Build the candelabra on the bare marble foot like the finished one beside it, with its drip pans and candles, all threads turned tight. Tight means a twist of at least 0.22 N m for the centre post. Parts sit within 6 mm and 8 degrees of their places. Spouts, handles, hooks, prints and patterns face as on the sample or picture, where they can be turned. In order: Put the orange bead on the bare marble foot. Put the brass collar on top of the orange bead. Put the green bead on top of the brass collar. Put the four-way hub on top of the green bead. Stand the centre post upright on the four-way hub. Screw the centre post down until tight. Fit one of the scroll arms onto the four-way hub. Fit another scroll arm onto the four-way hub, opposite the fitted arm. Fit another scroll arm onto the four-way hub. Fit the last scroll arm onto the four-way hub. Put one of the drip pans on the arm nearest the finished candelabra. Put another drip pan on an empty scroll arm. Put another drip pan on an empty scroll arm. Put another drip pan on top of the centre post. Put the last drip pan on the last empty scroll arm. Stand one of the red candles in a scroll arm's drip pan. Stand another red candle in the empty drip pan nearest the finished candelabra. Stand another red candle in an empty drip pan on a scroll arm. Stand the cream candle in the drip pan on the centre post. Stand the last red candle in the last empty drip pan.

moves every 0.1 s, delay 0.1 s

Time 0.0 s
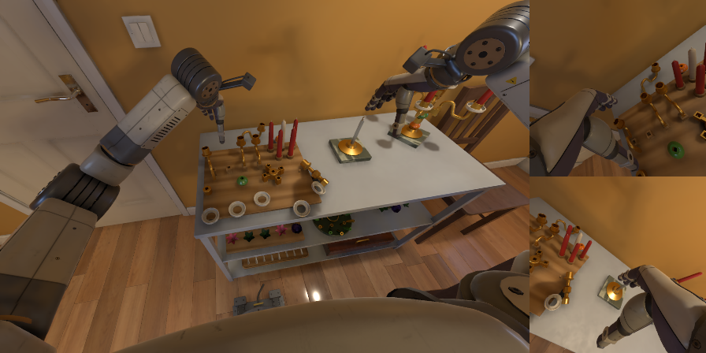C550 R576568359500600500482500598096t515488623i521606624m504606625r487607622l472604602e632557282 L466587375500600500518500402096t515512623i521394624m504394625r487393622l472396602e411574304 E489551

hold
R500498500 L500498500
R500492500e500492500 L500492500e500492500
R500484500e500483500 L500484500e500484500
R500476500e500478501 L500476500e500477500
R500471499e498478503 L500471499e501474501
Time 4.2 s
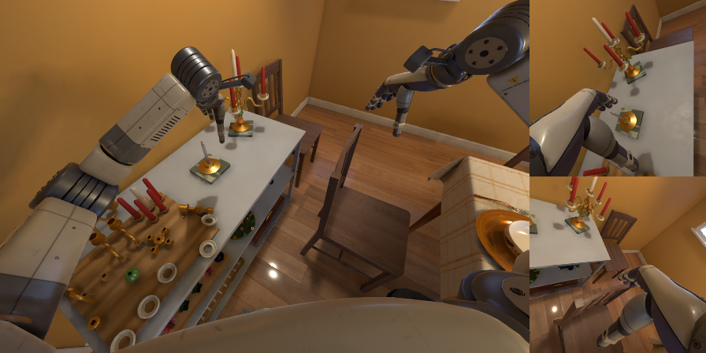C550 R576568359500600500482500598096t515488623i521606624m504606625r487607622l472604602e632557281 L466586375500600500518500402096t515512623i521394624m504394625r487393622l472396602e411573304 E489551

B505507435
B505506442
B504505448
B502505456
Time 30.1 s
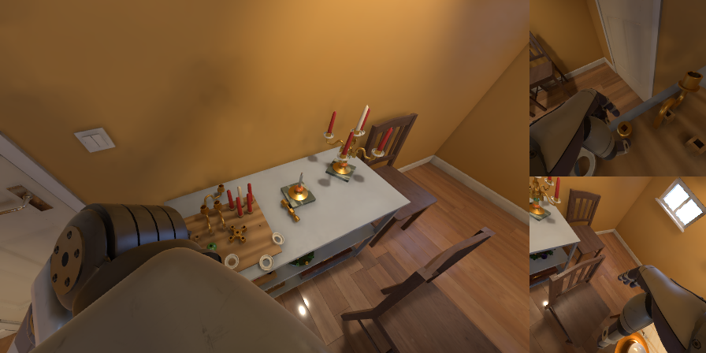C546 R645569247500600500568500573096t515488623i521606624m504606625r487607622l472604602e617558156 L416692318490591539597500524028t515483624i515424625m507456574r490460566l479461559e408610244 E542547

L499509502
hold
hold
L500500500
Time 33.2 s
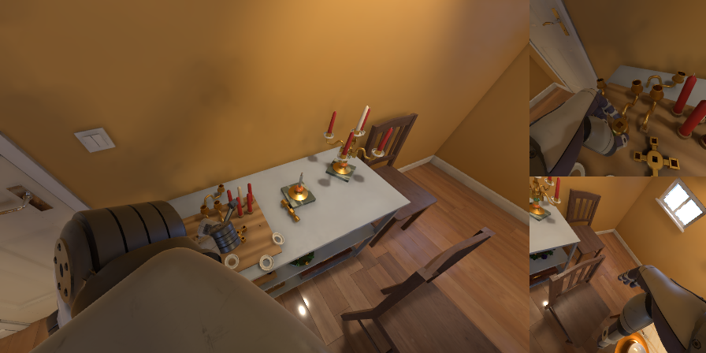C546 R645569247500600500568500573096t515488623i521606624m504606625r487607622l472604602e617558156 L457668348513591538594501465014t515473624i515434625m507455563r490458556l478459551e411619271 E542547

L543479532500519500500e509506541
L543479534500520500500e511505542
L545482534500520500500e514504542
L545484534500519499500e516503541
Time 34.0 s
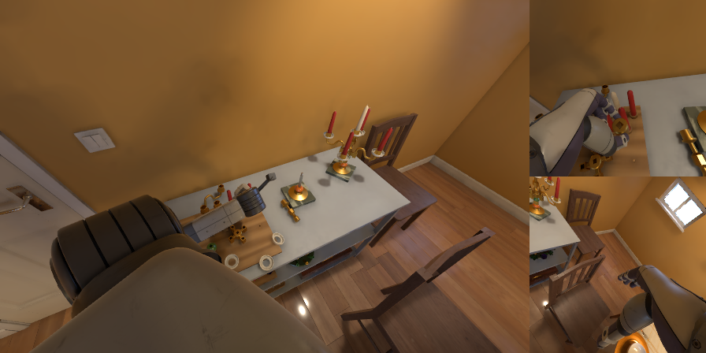C546 R645569247500600500568500573096t515488623i521606624m504606625r487607622l472604602e617558156 L493655374531592526563501423014t515473624i515434625m507455563r490458556l478459551e423622303 E542547

L546492536500520499500e523495536
L547492536500520499500e525493535
L546492535500520499500e526492534
L547492535500520500500e528491533
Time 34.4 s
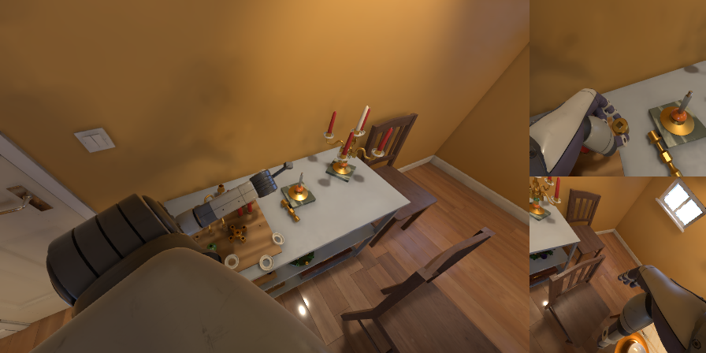C546 R645569247500600500568500573096t515488623i521606624m504606625r487607622l472604602e617558156 L511652388537592516540500409014t515473624i515434625m507455563r490458556l478459551e433620317 E542547

L547493535501520500500e530489532
L547492535500520499500
L548493535500520499500
L547493535500520499500
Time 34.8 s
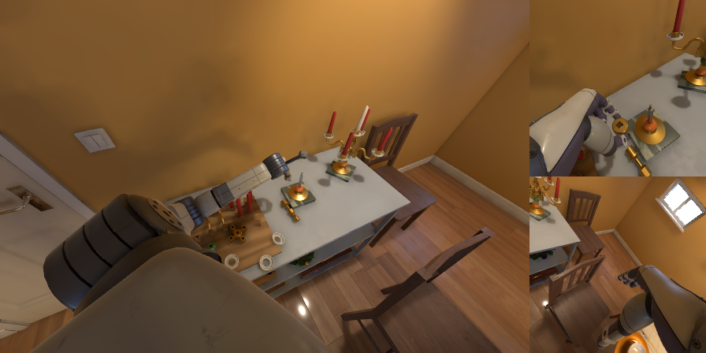C546 R645569247500600500568500573096t515488623i521606624m504606625r487607622l472604602e617558156 L530649401540592506514500401014t515473624i515434625m507455563r490458556l478459551e447614330 E542547

L539500528500516500500
L527509520500511499500
L514515509500506499500
L505510503
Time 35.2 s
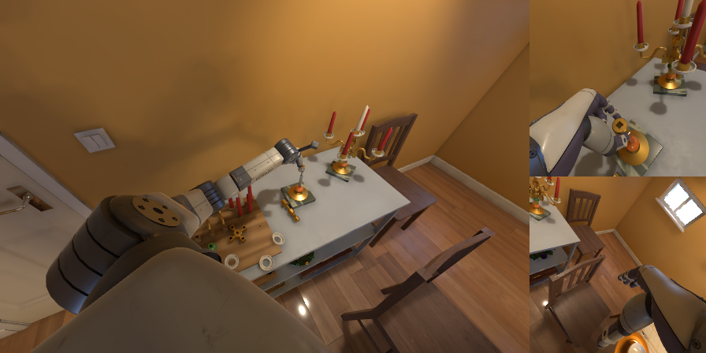C546 R645569247500600500568500573096t515488623i521606624m504606625r487607622l472604602e617558156 L543650411540592498494500400014t515473624i515434625m507455563r490458556l478459551e457611335 E542547

hold
hold
hold
L501506499500502500500
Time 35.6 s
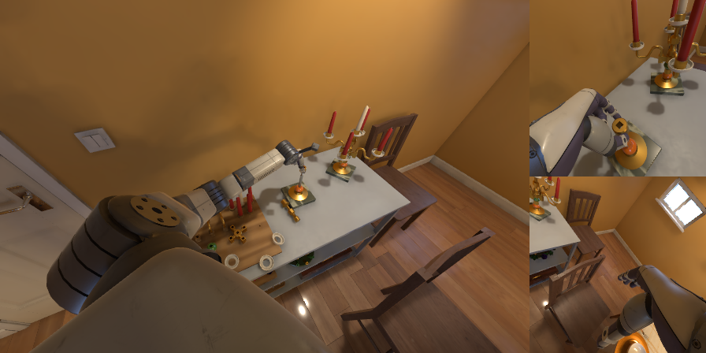C546 R645569247500600500568500573096t515488623i521606624m504606625r487607622l472604602e617558156 L545652411541591497493500400014t515473624i515434625m507455563r490458556l478459551e458611335 E542547

L501512499500504500500
L500515499500504501500
L499514500
L499513500
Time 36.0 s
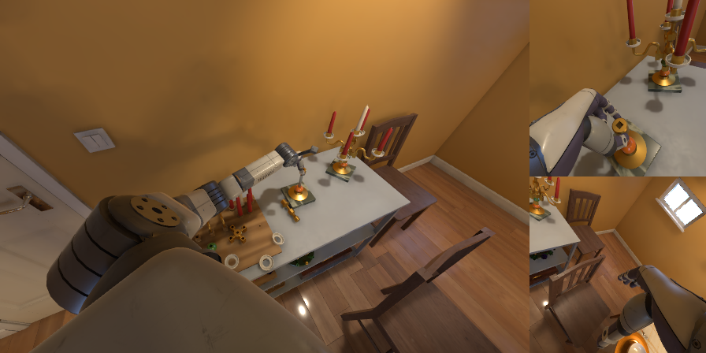C546 R645569247500600500568500573096t515488623i521606624m504606625r487607622l472604602e617558156 L545656411540592496489500401014t515473624i515434625m507455563r490458556l478459551e459611335 E542547

L500513500
L500508500
hold
hold
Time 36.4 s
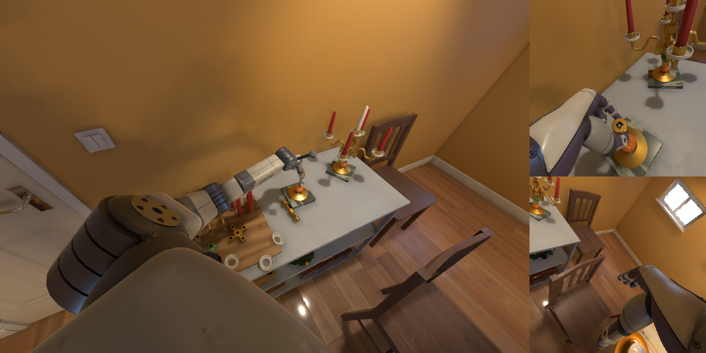C546 R645569247500600500568500573096t515488623i521606624m504606625r487607622l472604602e617558156 L545660411540592496489500401014t515473624i515434625m507455563r490458556l478459551e459612334 E542547

L500515500
L500531500
L500543499
L500541500
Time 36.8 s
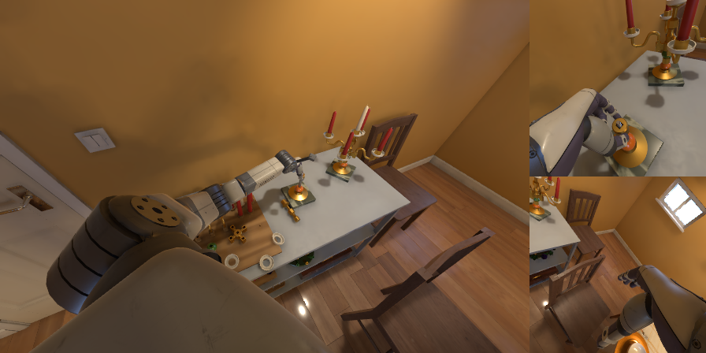C546 R645569247500600500568500573096t515488623i521606624m504606625r487607622l472604602e617558156 L545668411540592496489500401014t515473624i515434625m507455563r490458556l478459551e463613333 E542547

L500534500
L500522500
L500510500
hold
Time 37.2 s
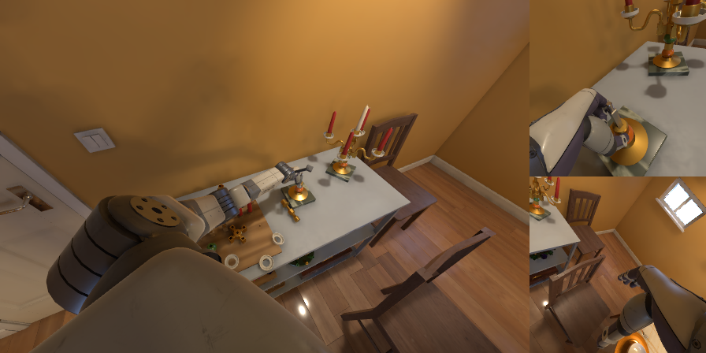C546 R645569247500600500568500573096t515488623i521606624m504606625r487607622l472604602e617558156 L544680411540592496489500401014t515473624i515434625m507455563r490458556l478459551e467614331 E542547

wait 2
L500501500t500488497i502512497
Lt500496499i501504499
Lt500501500i500499500
Lt500503500i500497500
Lt500505500i500495500
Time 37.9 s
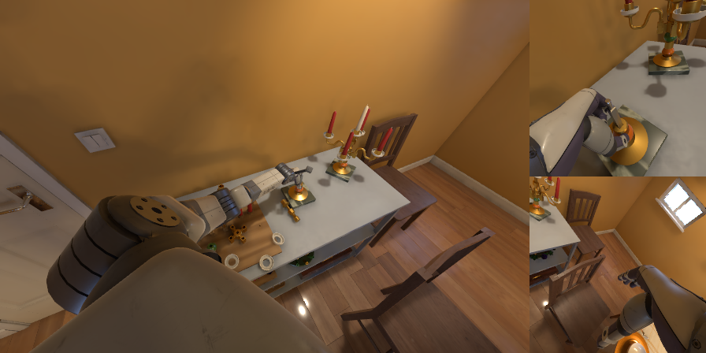C546 R645569247500600500568500573096t515488623i521606624m504606625r487607622l472604602e617558156 L545680411540592496489500401017t515475624i515432625m507455563r490458556l478459551e467614331 E542547

Lt500510500i500490500m500501505r500500503l500500503
Lt500508500m500501506r500501504l500501503
Lt500505500m500500506r500500505l501502506
Lm499500506r500500504l500501504
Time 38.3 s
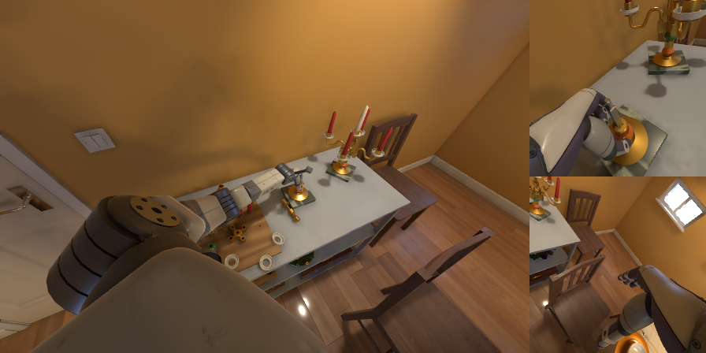C546 R645569247500600500568500573096t515488623i521606624m504606625r487607622l472604602e617558156 L545680411540592496489500401030t515484624i515423625m507456568r490458560l478460554e467615331 E542547

Lm499500505r500500503l500500503
Lm500501504r500500502l500500502
Lr500500502
hold
Lr500501501l501500501
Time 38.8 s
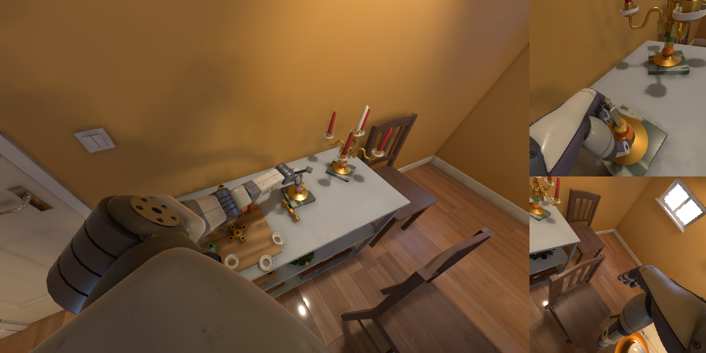C546 R645569247500600500568500573096t515488623i521606624m504606625r487607622l472604602e617558156 L545680411540592496489500401030t515484624i515422625m507457574r490459565l479460559e467615331 E542547

Lr500501501
Ll500500501
L497492500r500501501
L491478501e479497504
L483470502
L476474502
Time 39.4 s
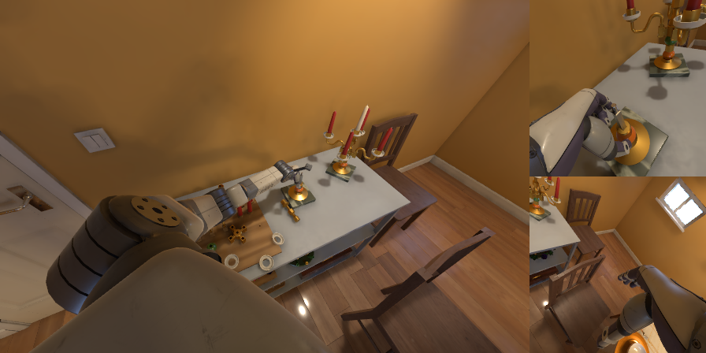C546 R645569247500600500568500574096t515488623i521606624m504606625r487607622l472604602e617558156 L540672412540592496489501401030t515484624i515422625m507457574r490460566l478461559e460614332 E542547

L478483501
L487492501
hold
hold
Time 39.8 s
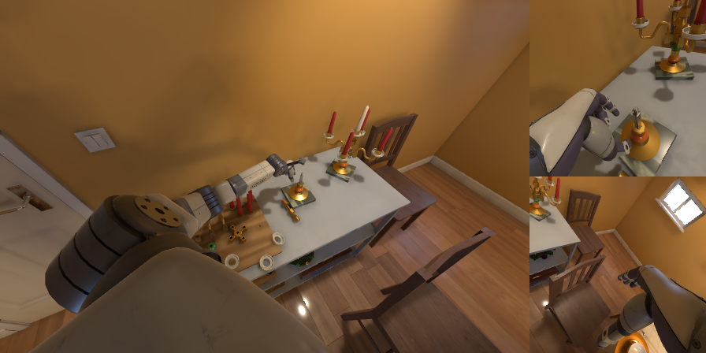C546 R645569247500600500568500573096t515488623i521606624m504606625r487607622l472604602e617558156 L536669412540592496489500401030t515484624i515422625m507457574r490460566l478461559e454613333 E542547

hold
hold
L498500500
L496500501 B500500498
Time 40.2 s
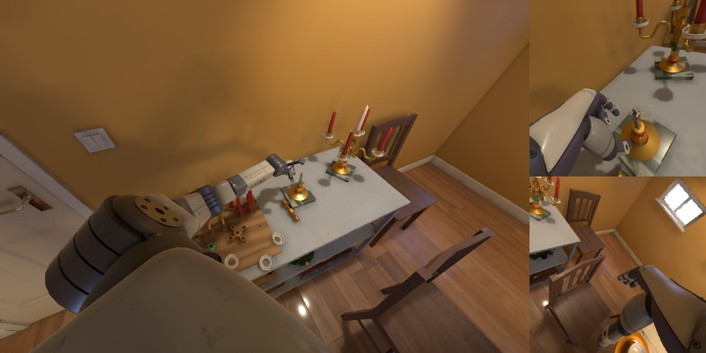C546 R645569247500600500568500573096t515488623i521606624m504606625r487607622l472604602e617558156 L536669412540592496489500401030t515484624i515422625m507457574r490460566l478461559e454613333 E542547

L493500502500499500500 B500500496
L491500502500498500500 B500500493
L488500503500498500500 B500500491
L484500503500498500500 B500499489
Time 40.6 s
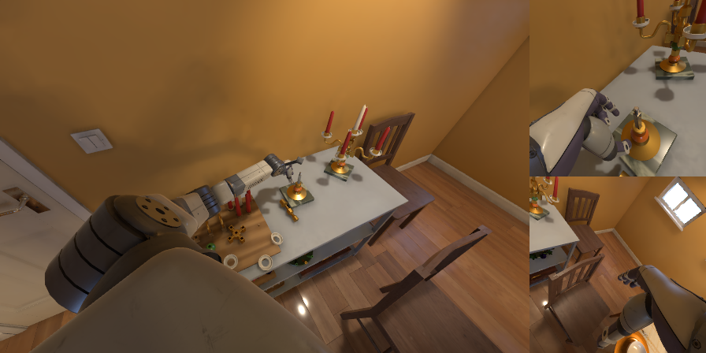C546 R645569247500600500568500574096t515488623i521606624m504606625r487607622l472604602e617558156 L532669413540592496491500400030t515484624i515422625m507457574r490460566l478461559e452613332 E542547

L481499504500497500500 B500499487
L479500504500497500500 B500500485
L476500504500496500500 B500500483
L473500505500496500500 B500500481
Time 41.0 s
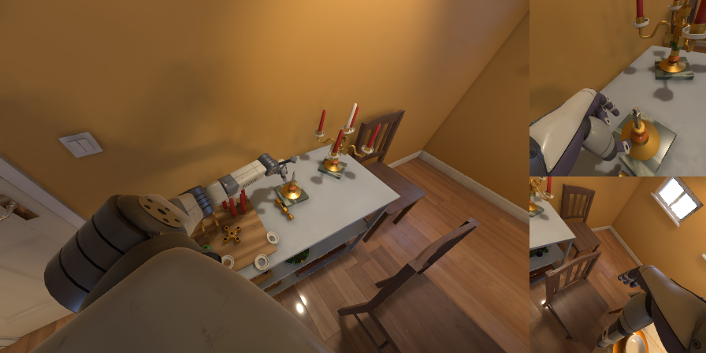C546 R645569247500600500568500573096t515488623i521606624m504606625r487607622l472604602e617558156 L524669415540592498495500400030t515484624i515422625m507457574r490460566l478461559e446612332 E542547

L470501504500496500500 B500499480
L469499505500496500500 B500499479
L468500504500495500500 B500499477
L466500504500494500500 B500500476
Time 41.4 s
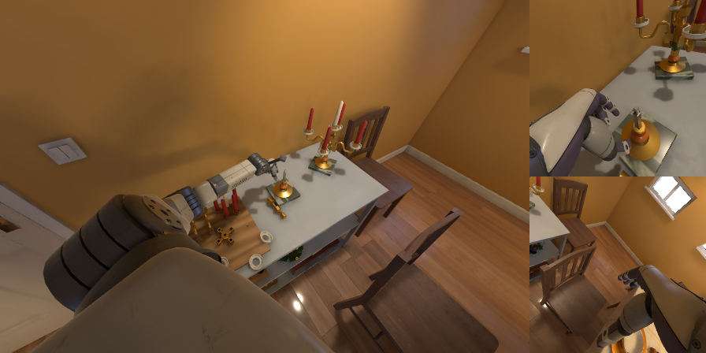C546 R645569247500600500568500573096t515488623i521606624m504606625r487607622l472604602e617558156 L512669417540592501501500400030t515484624i515422625m507457574r490460566l478461559e438611330 E542547

L465500503500495500500 B500500476
L464500503500495500500e475492496 B500500476
L464500502500495500500 B500499475
L464500501500495500500 B500499475
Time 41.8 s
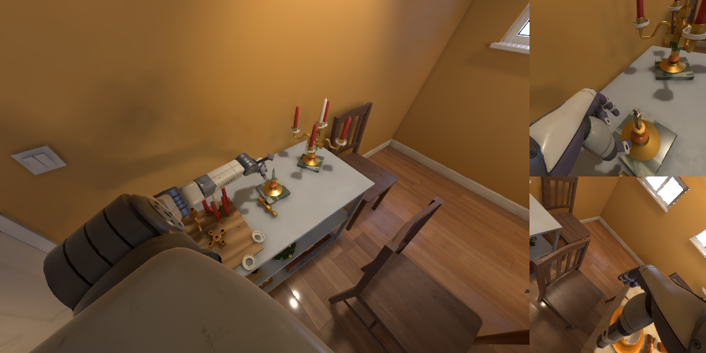C546 R645569247500600500568500574096t515488623i521606624m504606625r487607622l472604602e617558156 L498669418540592504508500400030t515484624i515422625m507457574r490460566l478461559e429609328 E542547

L464500500500495500500 B499499475
L465500499500495500500 B499500476
L465500499500495500500 B500500477
L467500499500495500500 B501500478
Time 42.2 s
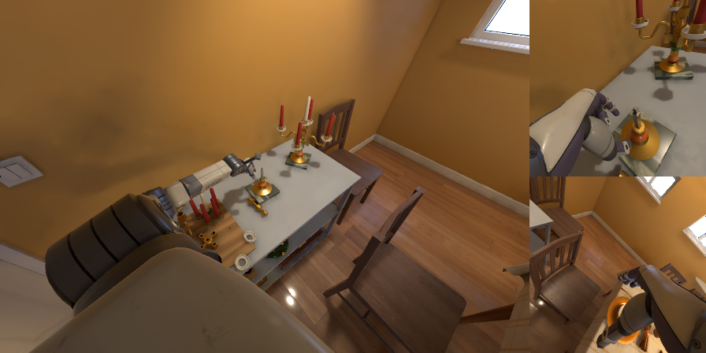C546 R645569247500600500568500573096t515488623i521606624m504606625r487607622l472604602e617558156 L484669418540592507515501401030t515484624i515422625m507457574r490460566l478461559e420606326 E542547

L469501499500495500500 B500499478
L471501499500495500500 B499499479
L472500497500496500500 B500499481
L474499497500496500500 B500500483
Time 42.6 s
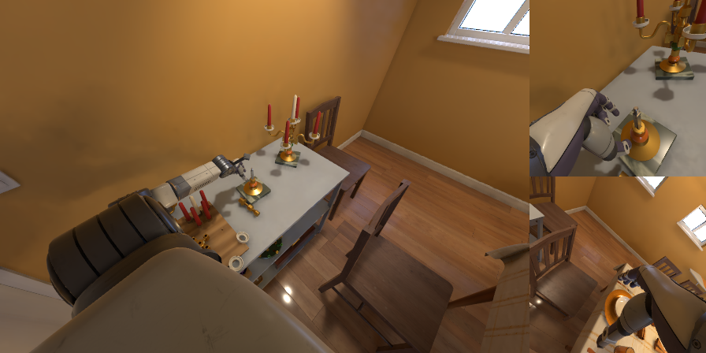C546 R645569247500600500568500574096t515488623i521606624m504606625r487607622l472604602e617558156 L473669417539592509521501402030t515484624i515422625m507457574r490460566l478461559e414604322 E542547

L477500498500497500500 B500500484
L480501498500497500500 B500500486
L483501498500498500500 B500500488
L487500498500498500500 B500500491
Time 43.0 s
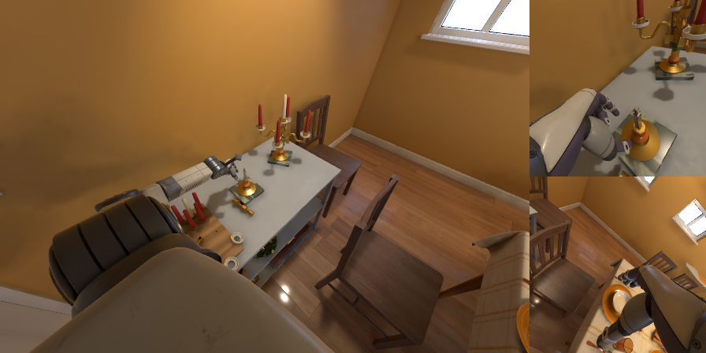C546 R645569247500600500568500573096t515488623i521606624m504606625r487607622l472604602e617558156 L464669416539592511525501403030t515484624i515422625m507457574r490460566l478461559e409602319 E542547

L490499499500498500500 B500500493
L493500499 B500500495
hold
L498501500
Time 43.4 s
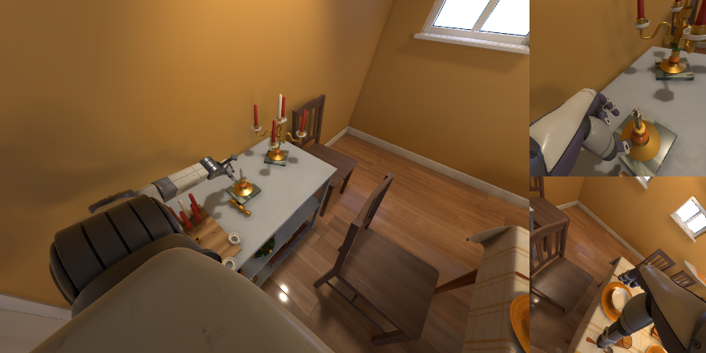C546 R645569247500600500568500573096t515488623i521606624m504606625r487607622l472604602e617558156 L461669416539591511527501404030t515484624i515422625m507457574r490460566l478461559e408601319 E542547

hold
hold
hold
E502500
E519502
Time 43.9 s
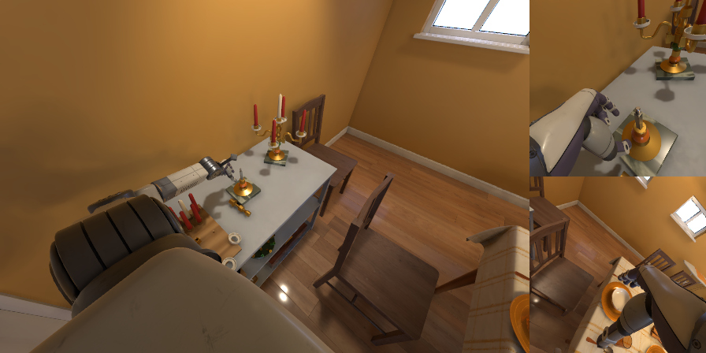C546 R645569247500600500568500573096t515488623i521606624m504606625r487607622l472604602e617558156 L461669416539592511527501404030t515484624i515422625m507457574r490460566l478461559e408601319 E542547

E547506
E576510
E588512
E578511
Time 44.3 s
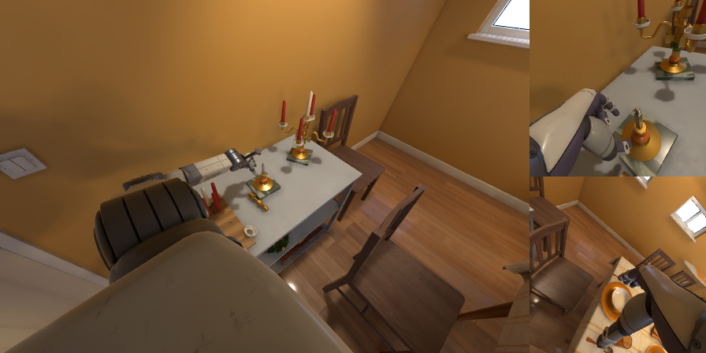C548 R643568205500600500586500551096t515488623i521606624m504606625r487607622l472604602e590557126 L515668420540592500498501400030t515484624i515422625m507457574r490460566l478461559e436600342 E559549

hold
hold
hold
hold
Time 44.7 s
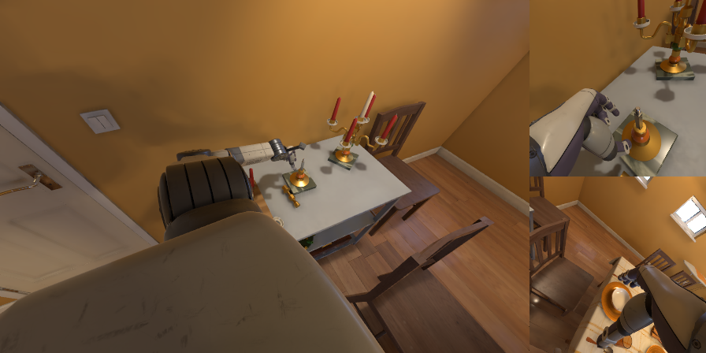C549 R638568188500600500592500540096t515488623i521606624m504606625r487607622l472604602e576557116 L539668417540592495486501401030t515484624i515422625m507457574r490460566l478461559e450600349 E566550

hold
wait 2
L488495490500495500500t500505500i500495500
L475490479500490499500
L462486469500486499500
